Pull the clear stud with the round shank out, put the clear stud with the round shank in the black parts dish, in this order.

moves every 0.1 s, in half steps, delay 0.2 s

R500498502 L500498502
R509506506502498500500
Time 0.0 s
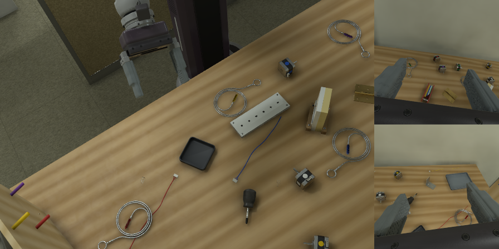C561 R465675365527550418415472456094e464588449 L625684470534529410407492463094e581604528

R524516512506496499500
R545530519511492498500
R563542526515486496500 L500500500
R576554532519482497500
R583560536520482499500
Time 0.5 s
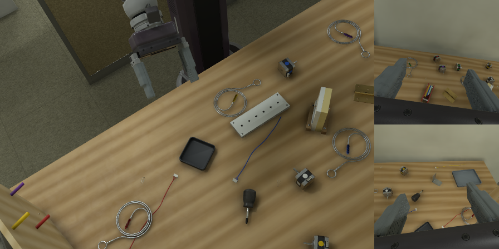C561 R472679368530554422417476451094e465589448 L625684470534529410407492463094e581604529

R587562538522480500500
R589564541524478502486
R589566541524478504500
R589566541523476506476
R585566538521476505500
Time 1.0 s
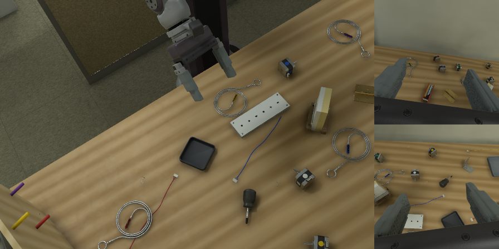C561 R495696377542568440427487433080e471593441 L625684470534529410408492463094e581604528

R583568538521476507488
R583568538519476509500
R581566537517478509488
R581568537515478510500
R577570535512478512488
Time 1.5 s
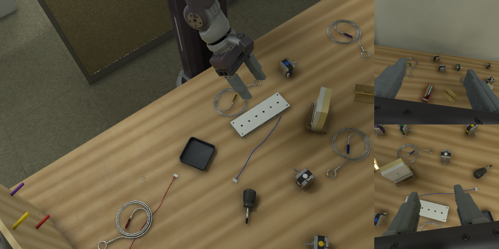C561 R517714387546581464443496418044e483601431 L625684470534529410408492463094e581604528

R576572532512480512500
R574572530510480512500
R573576528507482509500
R571578526505484509500
R560574520503486507500
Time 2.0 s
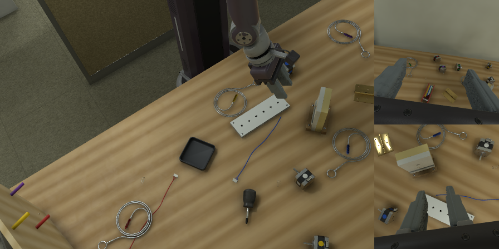C561 R538734395542589482460500409032e501614424 L626685470534529410408492463094e581604528

R550572514501490506500
R535560508499492504500
R522546503500496502500
R510526500500498500500
hold
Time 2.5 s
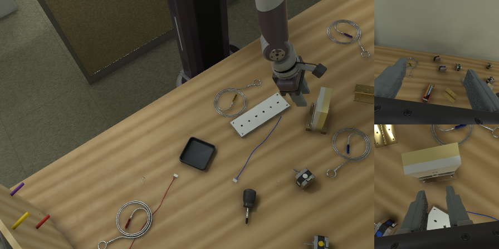C561 R551752399537592488469500405032e516632423 L626685470534529410408492463094e581604528

hold
hold
hold
hold
hold
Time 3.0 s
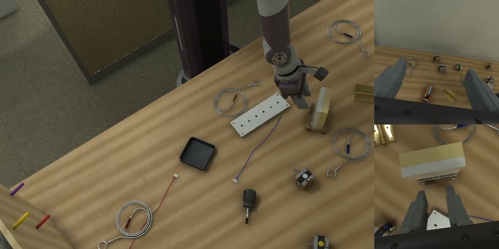C561 R552755399537592488469500405032e517635422 L626684470534529410407492463094e581604528

R498496502
hold
hold
hold
R505504497500500500494
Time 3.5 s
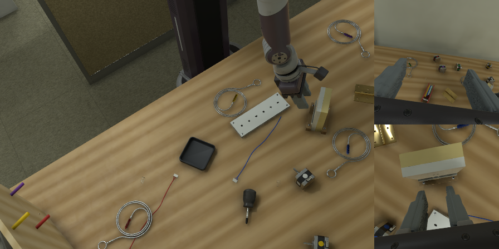C561 R552754399537592488469500405032e517635422 L626685470534529410407492463094e581604528

R509510493500500500488
R514512490
R516510490
R513504494
R509500497
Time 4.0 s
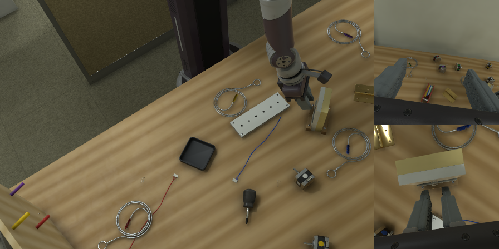C561 R554757397537592488469500405020e518637421 L626685470534529410407492463094e581604528

R504498499
hold
hold
R498498500500500500480
hold
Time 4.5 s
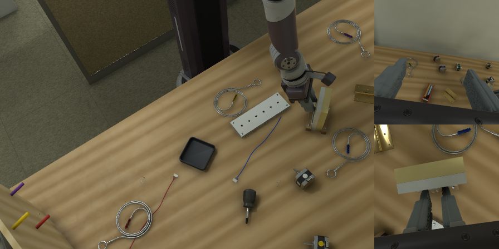C561 R556757396537592488469500405020e520638421 L626684470534529410407492463094e581604528

hold
hold
hold
hold
R494498501
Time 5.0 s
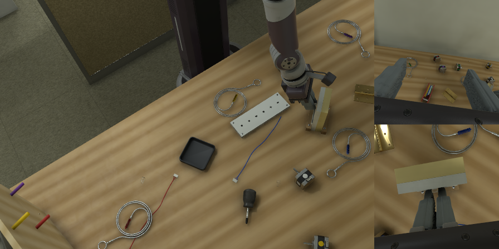C561 R556757396537592488469500405008e520638421 L626685470534529410407492463094e581604528

R489498504
R481498507
R472498510
R470498509
R474498508
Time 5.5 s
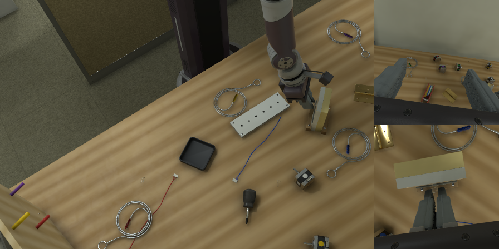C561 R554757397537592488469500405008e519638421 L626685470534529410407492463094e581604528

R485500506
hold
hold
hold
hold
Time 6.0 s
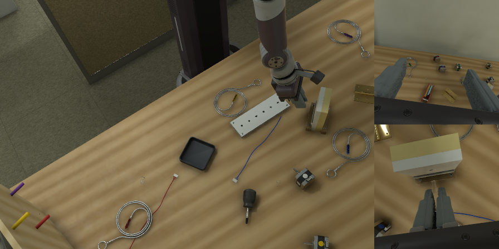C561 R550757398537592488469500405008e516638421 L626685470534529410407492463094e581604528

R498498502
R488494498500502500500
R469490491502508500500
R446484483506514499500
R423478477508520499500
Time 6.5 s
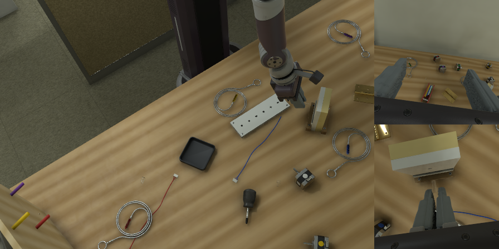C561 R548757398537592488468500405008e515637421 L626685470534529410407492463094e581604528

R405478471508526501500
R396480469510530504500
R390482466510530504500
R388484464507530505500
R386490464505530507500
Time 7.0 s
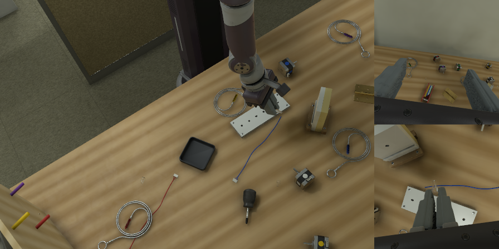C561 R526751391534593487448507415008e502631414 L625684470534529410407492463094e581604528

R384496463501530508500
R384502465500530510500
R386510466504530515500
R386522466507528517500
R392538468509524518500
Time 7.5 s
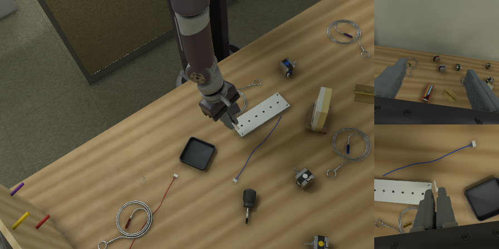C561 R496750381524595482427506432008e482628408 L625684470534529410407492463094e581604528

R407552473510518516500
R430564479510512514500
R456564487506508511500
R477552494503504509500
R490532496501502504500
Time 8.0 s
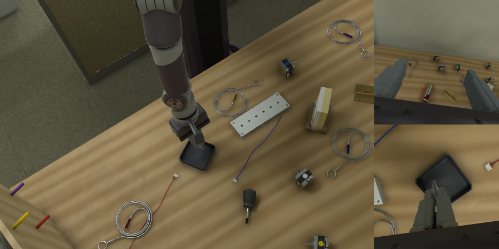C561 R473764374510599489417502445008e469637398 L625684469534529410407493463094e581604528

R498514498
R500502500
hold
hold
hold
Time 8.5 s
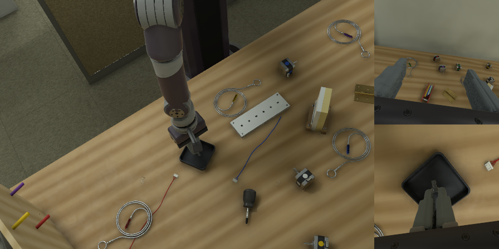C561 R471770374507599490416500446008e469645396 L625684470534529410407492463094e581604528

hold
R501498504
hold
hold
hold
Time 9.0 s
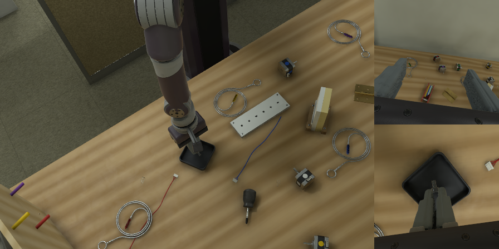C561 R472770374507599490416500446008e469645396 L625684470534529410407492463094e581604528

R500500500
R500504500
R502508498
R502510498
R500508498
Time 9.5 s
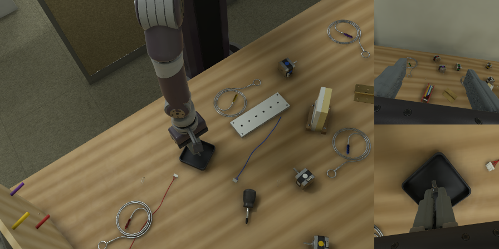C561 R472770374507599490416500446008e469645396 L625684470534529410407492463094e581604528

R500506498
R500506500
R500506500
R500506502
R500506502
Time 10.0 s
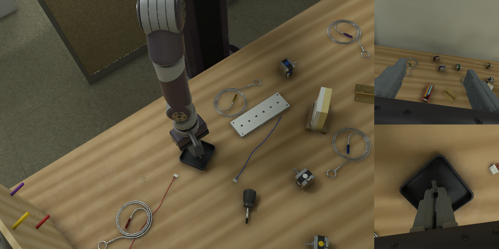C561 R472773373507599490416500446008e469648395 L625684470534529410407492463094e581604528

R500498502
hold
hold
hold
hold
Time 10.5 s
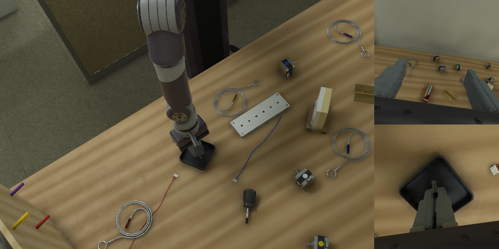C561 R472773373507599490416500446008e469648395 L625685469534529410407492463094e581604528

hold
R500496502
R500496502500500500511
R500496502
R500496502
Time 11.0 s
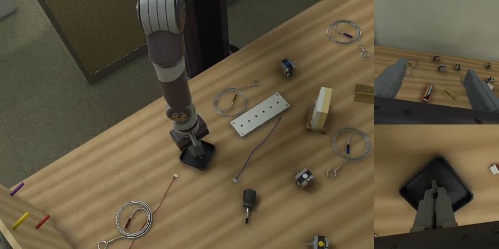C561 R472773373507599490416500446008e469648395 L625684470534529410407492463094e581604528

R500496502
hold
R500496502
R500492502
R500476502498500502500
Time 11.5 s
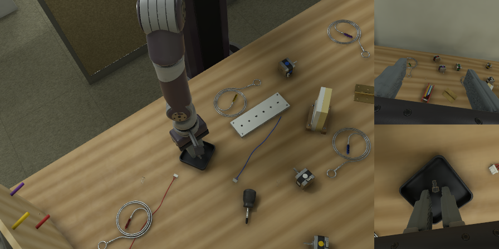C561 R472773373507599490416500446019e469648395 L625684470534529410407492463094e581604528

R499460504496500501520
R501446504490500500500
R501438506486500500500
R500434512484500499540
R499434518482500499540
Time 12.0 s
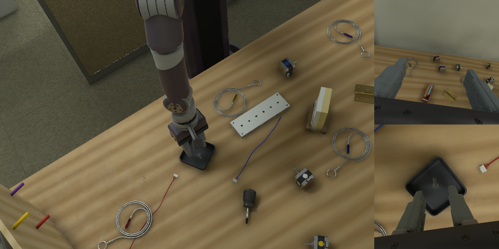C561 R472764373506599484416497446039e470641399 L625684469534529410407493463094e581604528

R500440522482500501525
R500454524486500502500e505470570
R501470520492500501500e504478539
R500486512e501488516
Re499496504
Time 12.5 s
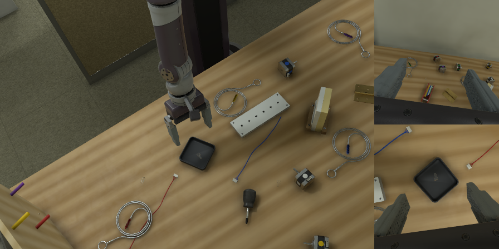C561 R472749377506595470416488447094e470630420 L625684470534529410407492463094e581604528

hold
hold
hold
hold
hold
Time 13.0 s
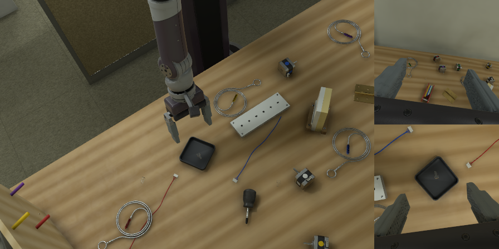C561 R472748378506595469416488447094e470629422 L625684470534529410407493463094e581604528

hold
hold
hold
hold
hold
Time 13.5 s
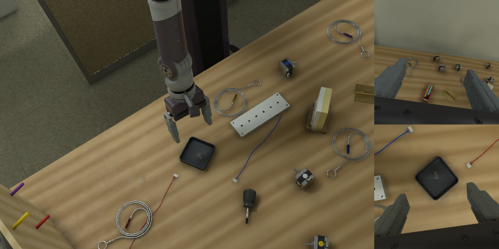C561 R472748378506595469416488447094e470629422 L625684470534529410407492463094e581604528

hold
hold
hold
hold
hold
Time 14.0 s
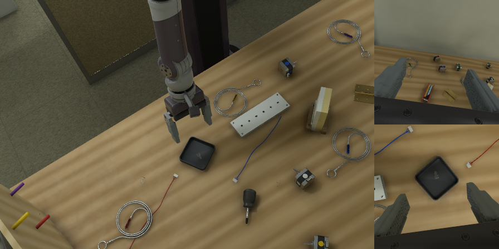C561 R472748378506595469416488447094e470629422 L625684470534529410407492463094e581604528

hold
hold
hold
hold
hold
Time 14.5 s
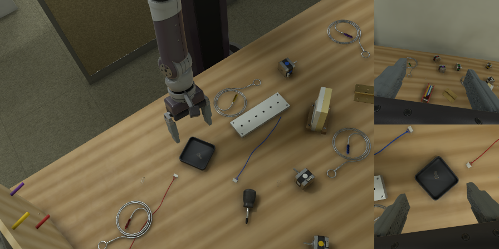C561 R472748378506595469416488447094e470629422 L625684470534529410407492463094e581604528

done
